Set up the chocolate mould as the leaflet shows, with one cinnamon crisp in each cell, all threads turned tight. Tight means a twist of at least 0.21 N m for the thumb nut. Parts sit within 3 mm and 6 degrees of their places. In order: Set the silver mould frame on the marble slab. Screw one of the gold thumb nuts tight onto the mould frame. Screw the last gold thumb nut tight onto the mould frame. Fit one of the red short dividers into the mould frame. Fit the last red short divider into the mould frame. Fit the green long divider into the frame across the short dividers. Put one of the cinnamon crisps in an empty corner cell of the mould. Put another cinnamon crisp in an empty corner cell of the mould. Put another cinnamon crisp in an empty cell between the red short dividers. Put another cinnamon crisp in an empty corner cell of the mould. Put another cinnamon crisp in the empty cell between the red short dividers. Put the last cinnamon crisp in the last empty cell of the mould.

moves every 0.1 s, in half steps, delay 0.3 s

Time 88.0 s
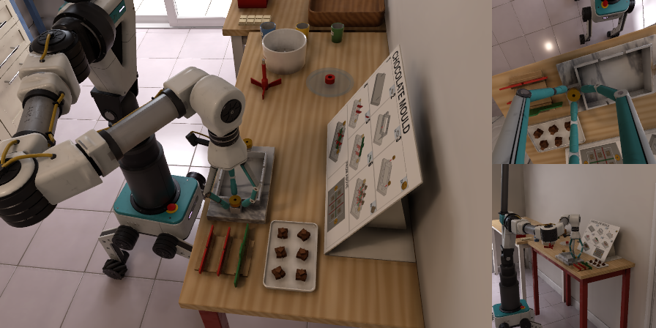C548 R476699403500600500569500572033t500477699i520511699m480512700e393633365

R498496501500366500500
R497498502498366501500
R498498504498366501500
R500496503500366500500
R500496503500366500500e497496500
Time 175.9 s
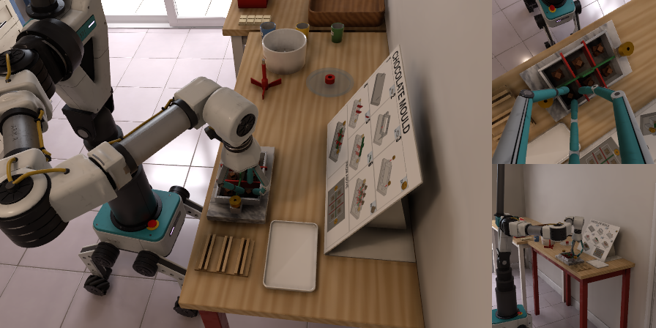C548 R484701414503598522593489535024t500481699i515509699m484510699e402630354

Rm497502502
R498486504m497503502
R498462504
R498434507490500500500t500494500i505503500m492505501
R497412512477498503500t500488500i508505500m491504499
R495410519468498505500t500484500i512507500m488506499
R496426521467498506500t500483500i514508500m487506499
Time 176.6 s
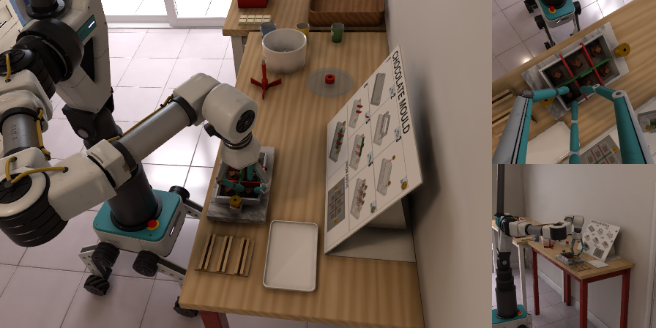C548 R484697415503598521593490535031t500480700i519511700m480513701e402629354

R497452515472500504500t500489500m491504500
R497474510e521476514
Rm499501500
hold
hold
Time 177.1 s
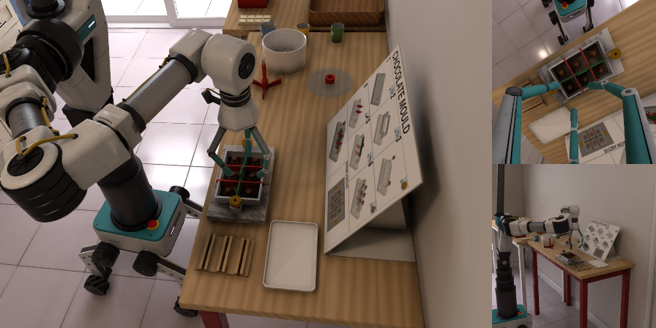C548 R483683416500600501593499537069t500459700i535521700m464520700e411620359

hold
R494504518500488500500t500503500i498498500m503498500
R486510534500476500500t500508500i493495500m508495500
R479520560500456500500t500512500i489494500m511494500
R472528578500442500500t500512500i489494500m511494500
R468532594500430500500t500512500i489494500m511493500
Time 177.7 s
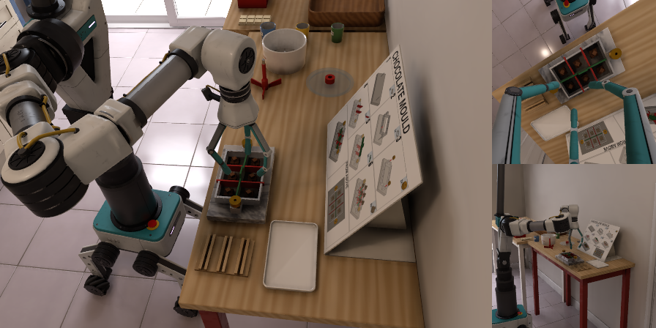C548 R483683417500600500592500540067t500460700i534520700m466520700e412619360

R466536599500426500500t500512500i489493500m511493500e539512523
R471538586500436500500t500507500i494496500m506497500e536512523
R477540567500450500500t500502499i497498499m504498499e529520518
R485542542500470500500t500502500i498499500m503499500e517524509
R492540522500484500500t500502500i497498499m503498499
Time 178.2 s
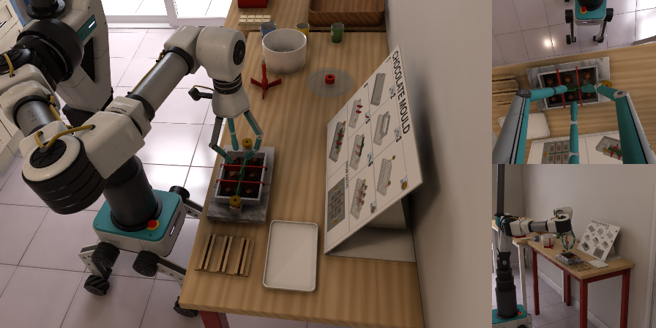C548 R477690434500600500565500576027t500480700i517510700m483510700e420622364

R496526508t500502500
Rt500501500i498499500m501499500
Rt500502500i499499500m502499500
Rt500501500
Ri499500500
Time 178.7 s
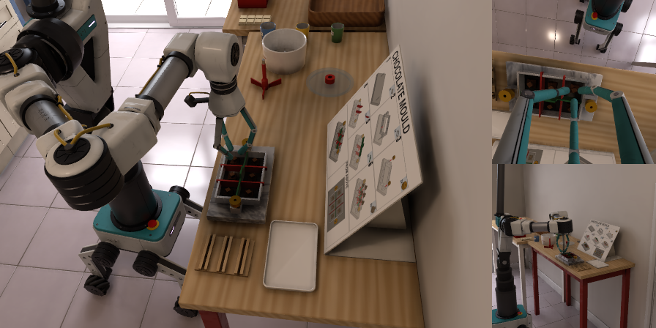C548 R475698441500600500550500586019t500483699i513508699m487508699e423625366

Rt500501500i498499500m502499500
R498502504
R498508504i501500500m499501500
R498516504
R500518503
R498516501501500502500
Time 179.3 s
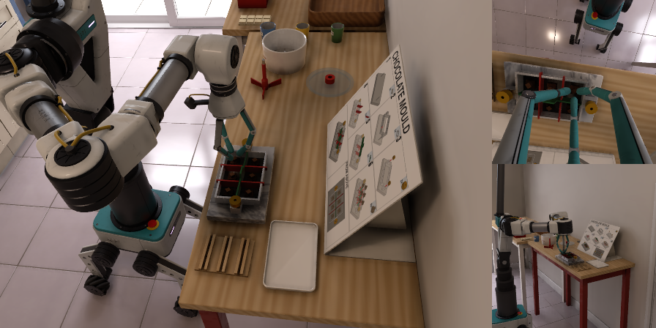C548 R475699441500600500550500586013t500485699i511506699m490506699e423626366

hold
Rt500504500i496498500m503498500
hold
Rt500504500m503498500
Rt500502499i498499499m502498499
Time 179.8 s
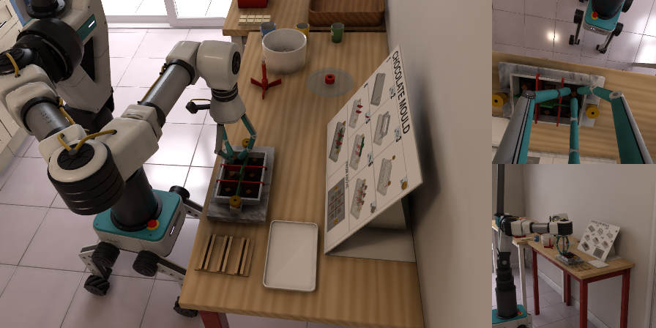C548 R474702441499600501550500586015t500486699i512507699m488507699e423628366

Rt500502499i497498499m503498499
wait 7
R500500503
hold
hold
R498500501499492498500
R500500500499484498500
R500500500500478500500
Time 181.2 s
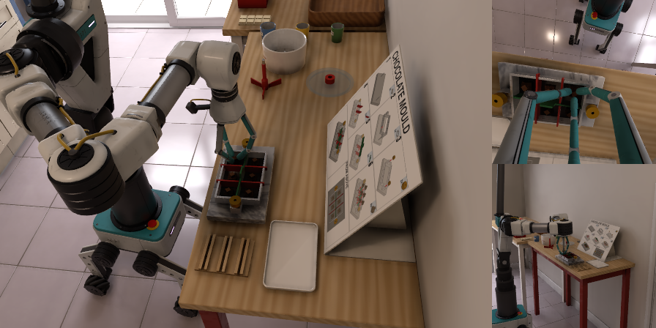C548 R475702441500600501551500586012t500488699i511506699m489506699e423628366

R500500500500478500500
hold
hold
hold
R500500503498498501500
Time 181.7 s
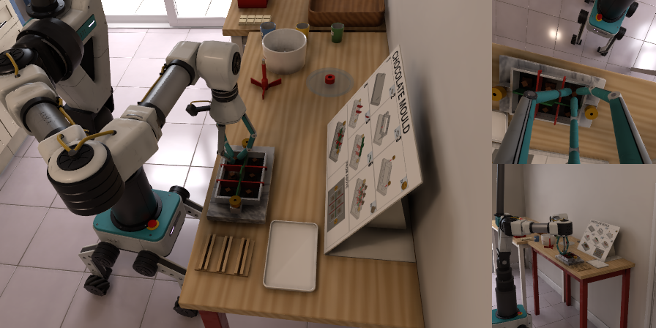C548 R475702441500600501540500592012t500488699i511506699m489506699e423628365

hold
hold
hold
R498500501t500501499i499499499m502499499
Rt500501500i500499500m501500500
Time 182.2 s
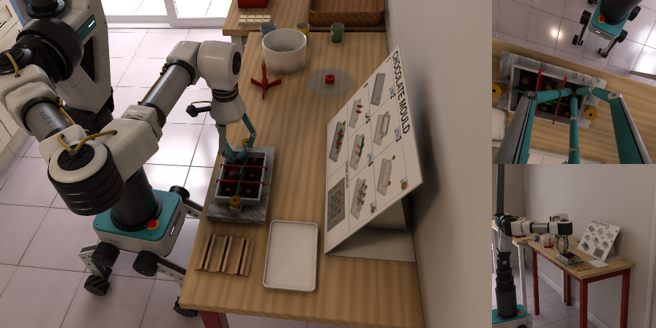C548 R475702441499600500538500592012t500488699i511506699m489506699e423628366

Rt500499500i501501500m499501500
Rt500498500i502501500m498501500
Rt500497500m497501500
Ri502501500m498501500
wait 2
R501470502
R508440497t500496500i503502500m497502500
R536412484t500491500i508504500m493504500
R560406473t500487500i512507500m488507500
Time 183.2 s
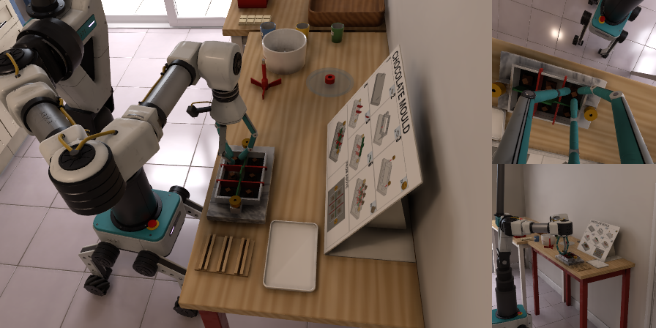C548 R475702441499600500538500592018t500485699i513508699m487508699e423628366

R571420467t500484500i514508500m486508500e509462511
R560442473499500498500t500483500i515509500m485509500
R536466484m489506500
Ri506504500
hold
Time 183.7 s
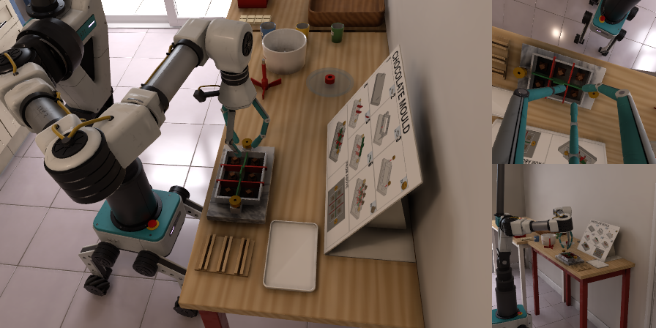C548 R484686436499600500538500592051t500468699i527515699m473516700e425620368

hold
R498498501
hold
hold
hold
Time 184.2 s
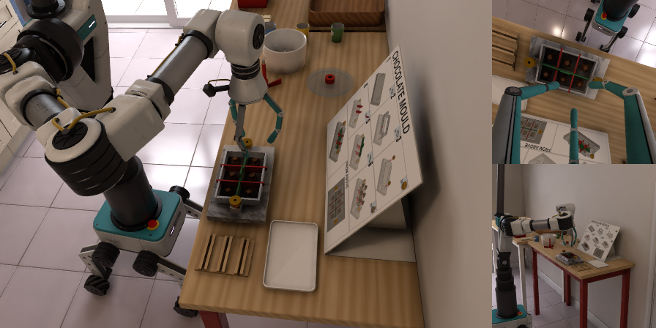C548 R488683434500600500538500593069t500459699i535521699m464520699e425619368

hold
hold
hold
hold
hold
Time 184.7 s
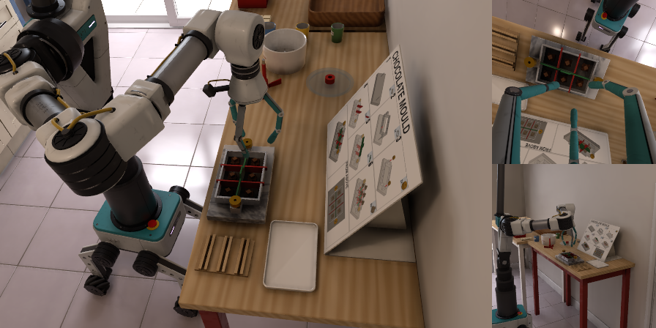C548 R488683434500600500538500593069t500459699i535521699m464520699e425619368

done
